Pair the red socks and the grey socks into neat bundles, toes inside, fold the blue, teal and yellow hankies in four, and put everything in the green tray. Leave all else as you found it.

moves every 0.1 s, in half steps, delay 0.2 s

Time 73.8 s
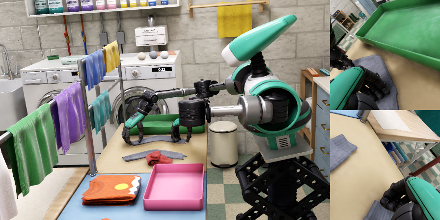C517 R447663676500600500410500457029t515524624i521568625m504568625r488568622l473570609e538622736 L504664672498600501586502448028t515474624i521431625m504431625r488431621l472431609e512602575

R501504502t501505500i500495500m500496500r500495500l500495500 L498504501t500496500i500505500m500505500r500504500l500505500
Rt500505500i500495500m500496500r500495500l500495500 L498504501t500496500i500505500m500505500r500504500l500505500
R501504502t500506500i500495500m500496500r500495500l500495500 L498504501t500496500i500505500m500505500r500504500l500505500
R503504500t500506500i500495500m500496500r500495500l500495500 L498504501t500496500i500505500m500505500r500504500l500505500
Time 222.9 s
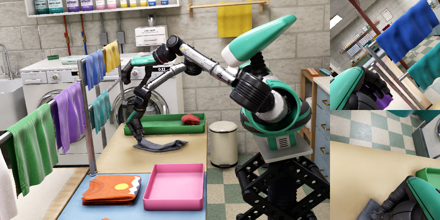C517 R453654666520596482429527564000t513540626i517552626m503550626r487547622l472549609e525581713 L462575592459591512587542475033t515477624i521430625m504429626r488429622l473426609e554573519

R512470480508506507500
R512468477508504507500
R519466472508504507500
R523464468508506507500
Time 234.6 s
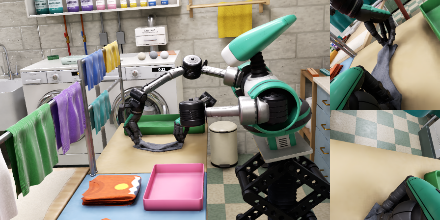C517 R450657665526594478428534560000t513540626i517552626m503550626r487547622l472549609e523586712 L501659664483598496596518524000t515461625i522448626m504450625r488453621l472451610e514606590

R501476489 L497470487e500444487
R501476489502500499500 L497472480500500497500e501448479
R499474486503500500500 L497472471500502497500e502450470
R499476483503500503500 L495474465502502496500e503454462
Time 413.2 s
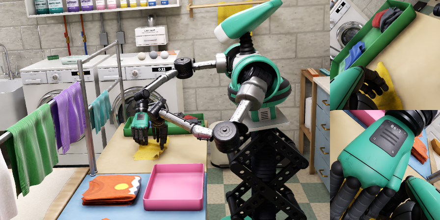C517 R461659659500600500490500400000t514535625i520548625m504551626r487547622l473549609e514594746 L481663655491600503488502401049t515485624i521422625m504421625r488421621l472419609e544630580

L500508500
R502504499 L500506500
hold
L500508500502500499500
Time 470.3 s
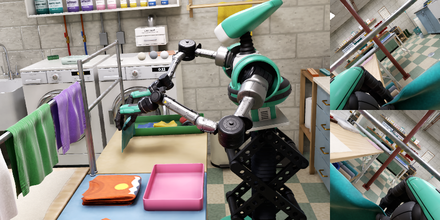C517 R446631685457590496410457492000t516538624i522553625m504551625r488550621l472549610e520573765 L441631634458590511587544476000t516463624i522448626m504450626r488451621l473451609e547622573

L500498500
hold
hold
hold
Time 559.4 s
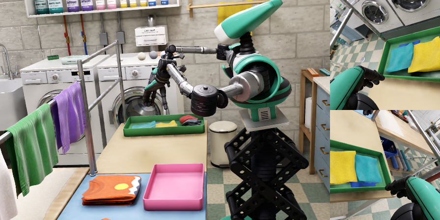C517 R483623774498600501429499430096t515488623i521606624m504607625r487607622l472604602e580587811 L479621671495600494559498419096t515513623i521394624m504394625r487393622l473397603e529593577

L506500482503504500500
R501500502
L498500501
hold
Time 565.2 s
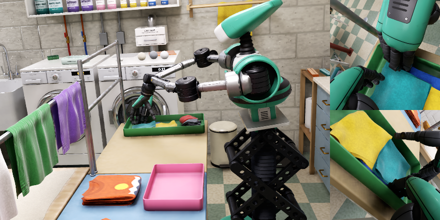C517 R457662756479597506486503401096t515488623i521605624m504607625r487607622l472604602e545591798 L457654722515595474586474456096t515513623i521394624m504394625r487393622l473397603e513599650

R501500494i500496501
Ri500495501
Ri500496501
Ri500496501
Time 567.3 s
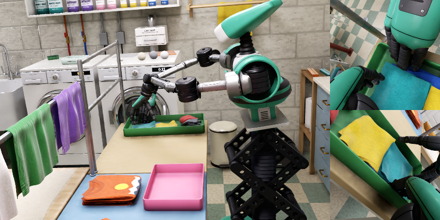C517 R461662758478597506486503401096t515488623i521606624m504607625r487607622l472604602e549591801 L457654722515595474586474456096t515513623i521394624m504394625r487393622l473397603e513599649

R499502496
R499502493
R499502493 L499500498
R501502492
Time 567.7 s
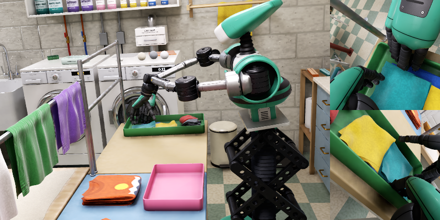C517 R461662758478597506486503401096t515488623i521606624m504607625r487607622l472604602e548590801 L457654722515595474586474456096t515513623i521394624m504394625r487393622l473397603e513598649

R500502490
R501502489
R501502489i501502499
R500502490i501503499 L500500497
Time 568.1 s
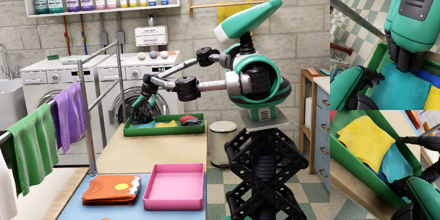C517 R461662756478597506486503401096t515488623i520604625m504607625r487607622l472604602e548590800 L457654721515595474586474456096t515513623i521394624m504394625r487393622l473397603e513598649

R499502493
R501502494i501503499
hold
Ri502502499
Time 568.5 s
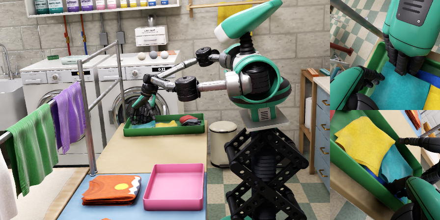C517 R461662755478597506486503401096t515488623i521605624m504607625r487607622l472604602e547590800 L457654721515595474586474456096t515513623i521394624m504394625r487393622l473397603e513598649

hold
Ri502501500
R500498500i501499500 L500500500
R501492502i501498501 L500504500
R501490504498500501500i501497501 L500508500
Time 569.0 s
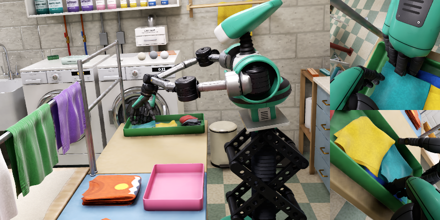C517 R461662755478597506486503401096t515488623i521604624m504607625r487607622l472604602e547590800 L457654721515595474586474456096t515513623i521394624m504394625r487393622l473397603e513598649

R502492512496498501500i500498501 L501510502
R504498515491498502500i499502500 L501510502
R506506513491498502500i499503499 L501512502
R503510507493498501500 L500512500
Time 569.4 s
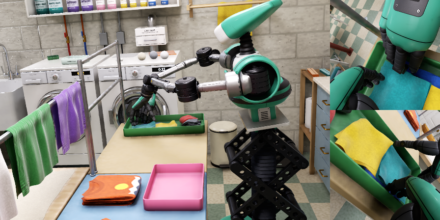C517 R461661756478597503487500401096t515488623i522603625m504607625r487607622l472604602e549590801 L457656721515595474586474456096t515513623i521394624m504394625r487393622l473397603e513599649

R501512502i500502499 L501512502
R500510500 L500510500
R501510502i500504499 L500508500
R501508502 L500506500
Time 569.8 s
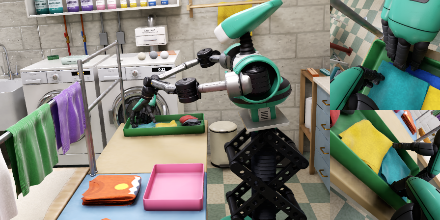C517 R462663757477597499488496401096t515488623i521603625m504607625r487607622l472604602e549592801 L457658721515595474586474456096t515513623i521394624m504394625r487393622l473397603e513600650

Ri501504498
Ri501502499
R496504498
R494504499
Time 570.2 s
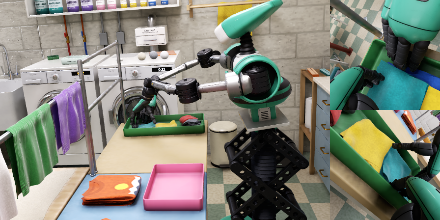C517 R462663757477597499488496401096t515488623i520607623m504607625r487607622l472604602e549592801 L457659722515595474586474456096t515513623i521394624m503394625r487393622l473397603e513600649

R494504499i501501500
R494504499i501500500 Lm501499500
R493504498
R493504498
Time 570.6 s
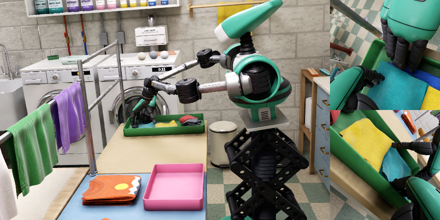C517 R461663757477597499488496401096t515488623i522607624m504607625r487607622l472604602e549593801 L457659722515595474586475456096t515513623i521394624m504394625r487393622l473397603e513600649

R492504499i499500500 Li501500500
Ri499499500
R493504501i498498500
R494504499i498496501
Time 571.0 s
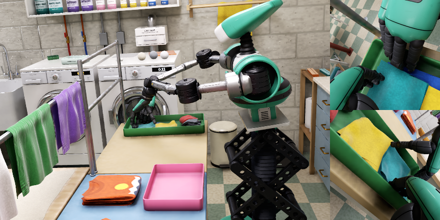C517 R460663757477597499488496401096t515488623i522607623m504607625r487607622l472604602e548593800 L457659721515595474586475456096t515513623i521394624m504394625r487393622l473397603e513600649

R493502501i498494502 Lm501499500
R493502501i499492503
R493504501i499491503
R496504501i500491503 Li501500500
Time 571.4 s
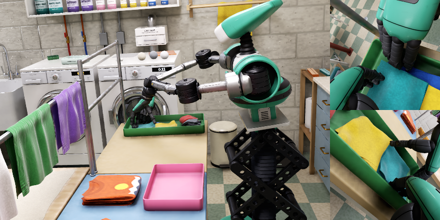C517 R459663757477597499488496401096t515488623i521605624m504607625r487607622l472604602e547593799 L457659721515595474586475456096t515513623i521394624m504394625r487393622l473397603e513600649

R494506502i500491502
R494506502i500491502
R494506502
R495506504i499492502
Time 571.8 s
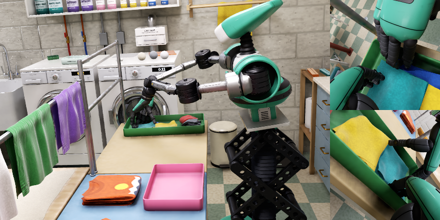C517 R458663756477597498488495401096t515488623i521600626m504607625r487607622l472604602e546593799 L457659721515595474586475456096t515513623i522394624m504393625r487393622l473397603e513600649

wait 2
Li500501500
hold
Ri500495501
hold
Li500502500
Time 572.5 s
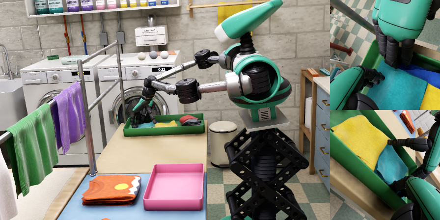C517 R457663757477597498488495401096t515488623i520599626m504607625r487607622l472604602e546593799 L457659721515595474586475456096t515513623i521394624m504393625r487393622l473397603e513600649

Ri500496501 Li499503501
Li499505501
Li499506502m500500501
Ri500496500 Li500506502
Ri500497500 Li500505501
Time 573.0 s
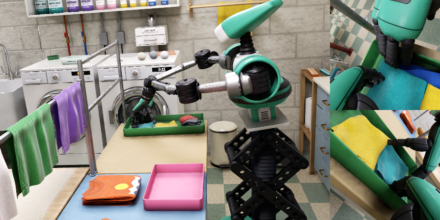C517 R457663757477597498488495401096t515488623i521599626m504607625r487607622l472604602e546593799 L457659721515595474586475456096t515513623i520397624m504393625r487393622l473397603e513600649

Li500505501
Lm500500499
Ri500495501 Li501503501
hold
Ri500494502
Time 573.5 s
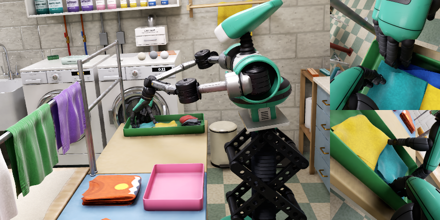C517 R457663757477597498488496401096t515488623i521599625m504607625r487607622l472604602e546593799 L457659722515595474586475456096t515513623i521403626m504394625r487393622l473397603e513600649

Ri500493502
R498506501i500493502
R499508498i500493501
R499508498
R500508497i500495501
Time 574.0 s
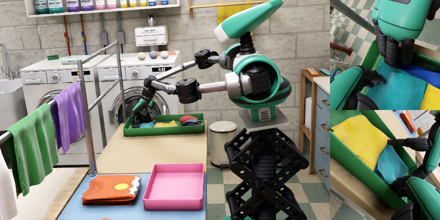C517 R457663756477597498488495401096t515488623i521598626m504607625r487607622l472604602e546593799 L457659722515595474586475456096t515513623i521403626m504394625r487393622l473397603e513600649

R499508498
R499508498i500496501
R499508496
R499508496i500498500 Lm501500500
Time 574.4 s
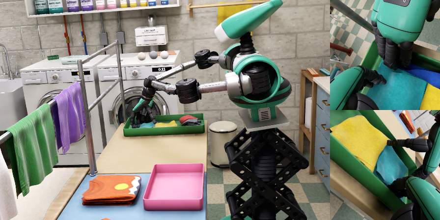C517 R457663756477597498488495401096t515488623i521596627m504607625r487607622l472604602e545593799 L457659722515595474586475456096t515513623i521404626m504394625r487393622l473397603e513600649

R499508496 Lm501500501
R499508496i500501500
R501508494e495492497
R499508493i500502500 Li500501500
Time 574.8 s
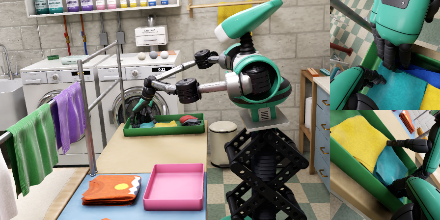C517 R457663755477597498488495401096t515488623i521593627m504607625r487607622l472604602e545593799 L457659722515595474586475456096t515513623i521404626m504394625r487393622l473397603e513600649

Ri500504499
hold
Ri501506499
Ri501506499
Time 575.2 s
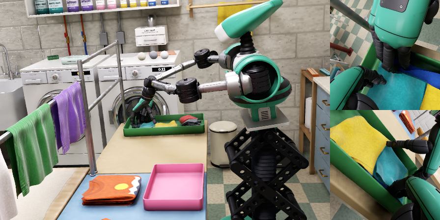C517 R457663754477597498488495401096t515488623i520593627m504607625r487607622l472604602e545592798 L457659722515595474586475456096t515513623i521404626m504394626r487393622l473397603e513600650

hold
Lm500499499
Ri502505499
hold
Ri502505499 Li500502500
Ri502505499
hold
Ri502505499 L500502500i501502501
Li501503501
hold
Ri502505499
hold
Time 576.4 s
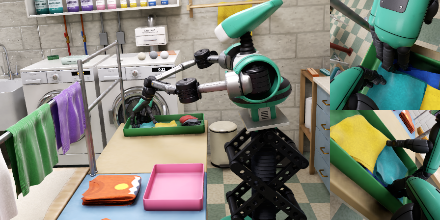C517 R457663754477597499487496401096t515488623i521598626m504607625r487607622l472604602e545592798 L457659722515595474586475456096t515513623i520405626m504394626r487393622l473397603e513600650

hold
Li501501500m500499500
hold
Lm500499501
hold
hold
Li501502501
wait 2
Ri502505499 Li501501500
Lm501498499
Li501500500
Ri502503499 Li501499500
hold
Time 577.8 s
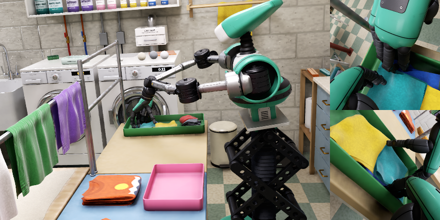C517 R457663754477597499487496401096t515488623i521599626m504607625r487607622l472604602e545592798 L457659722515595474586475456096t515513623i521405627m504394625r487393622l473397603e513600650

Ri502504499
Li501499500
Ri502503499 Li501498500m500499500
hold
Li501498499
Ri502502500 Li501497499
Ri502501500 Li501496498
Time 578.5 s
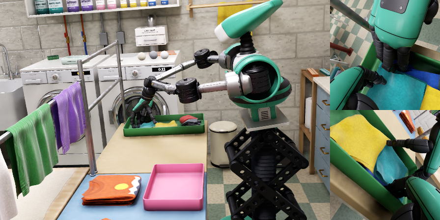C517 R457663754477597499487496401096t515488623i521600625m504607625r487607622l472604602e545592798 L457659722515595474586475456096t515513623i521404627m504393625r487393622l473397603e513600650

Ri502500500 Li501496499
hold
Ri502499500 Li501498500
Ri501499500 Li501499500
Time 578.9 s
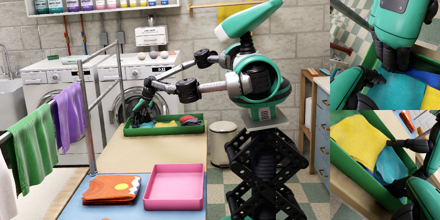C517 R457663754477597499487496401096t515488623i521600625m504607625r487607622l472604602e545592798 L457659722515595474586475456096t515513623i521402626m504393625r487393622l473397603e513600650

Ri501498501
Li501500500
Ri501497501 Lm499500500
Lm500501500
R504506499
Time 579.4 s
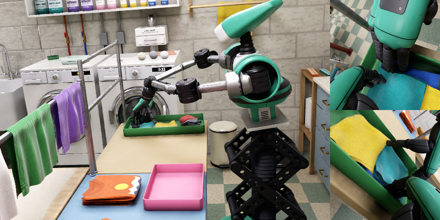C517 R457663754477597499487496401096t515488623i521598626m504607625r487607622l472604602e545592798 L457659722515595474586475456096t515513623i521402626m504393625r487393622l473397603e513600650

Ri501497501
R507506499 Li500501500
hold
R507506497 Lm500499500
R507506497i503498500
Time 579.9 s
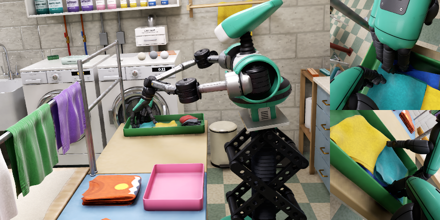C517 R458663754477597499487496401096t515488623i520598626m504607625r487607622l472604602e545592799 L457659722515595474586475456096t515513623i521403626m504394625r487393622l473397603e513600650

R509506498 Li500501500
R509506498i503500500
R509506498 Li500502500
R509506498i503499501 Li500502501
